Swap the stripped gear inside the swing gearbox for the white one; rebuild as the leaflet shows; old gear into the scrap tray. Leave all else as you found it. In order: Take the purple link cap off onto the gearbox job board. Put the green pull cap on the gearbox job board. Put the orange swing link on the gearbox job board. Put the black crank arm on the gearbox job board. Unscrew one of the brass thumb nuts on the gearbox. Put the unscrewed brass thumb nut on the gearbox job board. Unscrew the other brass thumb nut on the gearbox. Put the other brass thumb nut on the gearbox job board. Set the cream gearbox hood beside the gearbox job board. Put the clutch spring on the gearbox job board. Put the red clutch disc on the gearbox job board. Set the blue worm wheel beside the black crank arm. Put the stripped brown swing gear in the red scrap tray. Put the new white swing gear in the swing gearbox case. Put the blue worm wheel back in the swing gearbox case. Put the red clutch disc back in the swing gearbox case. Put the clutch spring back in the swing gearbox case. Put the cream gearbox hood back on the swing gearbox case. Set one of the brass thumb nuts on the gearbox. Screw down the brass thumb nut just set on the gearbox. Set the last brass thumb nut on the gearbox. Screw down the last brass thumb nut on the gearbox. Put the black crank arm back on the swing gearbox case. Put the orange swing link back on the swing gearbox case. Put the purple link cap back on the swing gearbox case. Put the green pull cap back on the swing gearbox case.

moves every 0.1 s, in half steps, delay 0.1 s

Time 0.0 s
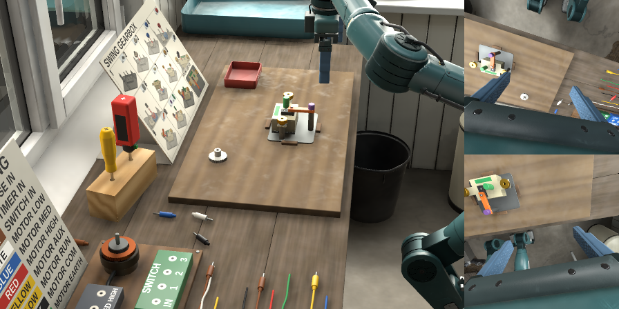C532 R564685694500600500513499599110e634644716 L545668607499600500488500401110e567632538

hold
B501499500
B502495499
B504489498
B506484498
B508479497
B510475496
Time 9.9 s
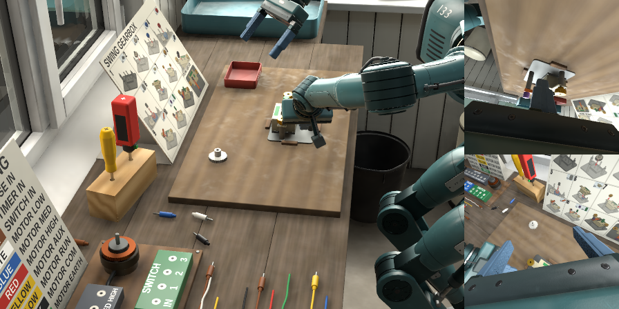C532 R512680658441572465451502587110e582641744 L537719636500574567400500500000e565644538

R562550503500544443500e479510471
R565542504505540449500e482506471
R563532505509536454500e484504474
R561522505510532458500e484506474
R558518504511528463500e487508477
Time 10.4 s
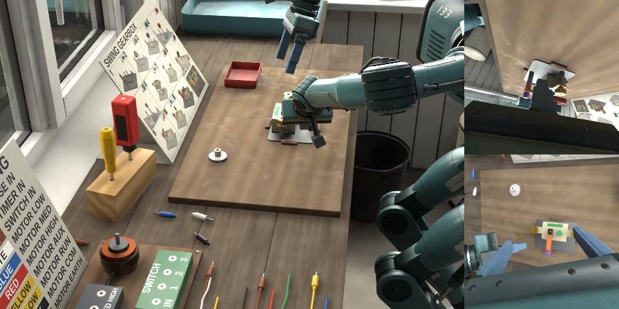C532 R529691659471594484492514599110e576643736 L538719636500574567400500500000e565644538

R553512505510524468500e489506480
R546508506511520473500e490506482
R539504507511516478500e492504484
R532502505509512482500e493502485
R525500503507510486500e495504491
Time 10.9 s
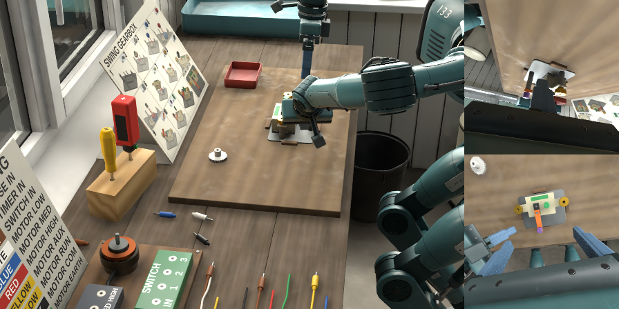C532 R541694660494600497514504599110e573645731 L537719636500574567400500500000e565644538

R517500502505506491500
R508500501
R503500500502500499500
hold
hold
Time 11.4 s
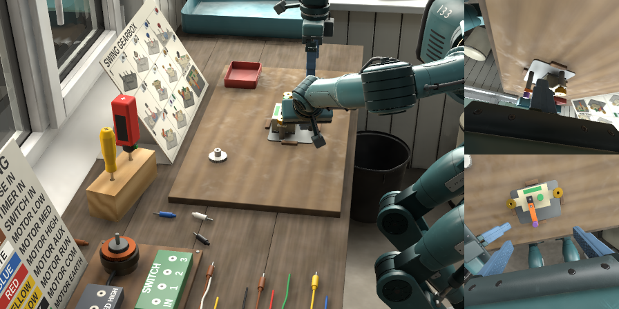C532 R545694660500600500517500598110e573645730 L538719636500574567400500500000e565644538

R499506498500500500460 L500502503
R498534491500500500460 L501510520
R498566481500502500460 L500522538
R495580475500502500460 L501530548
R497574477500500500460 L501532546
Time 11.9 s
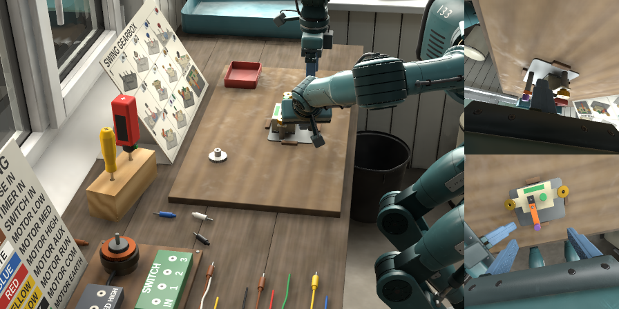C532 R544703658500600500518500598086e571649728 L538722642500574567400500501000e561644542

R499544486500500500460 L502536537
R499516496498500501460 L502542524
L502540512
L500530503
L498516501
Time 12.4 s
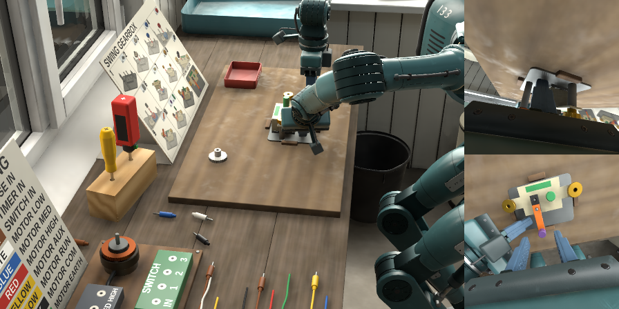C532 R544711655500600500518500598041e570654726 L538731649500574567400500501000e554647553

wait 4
R497500500
hold
hold
hold
R498516501
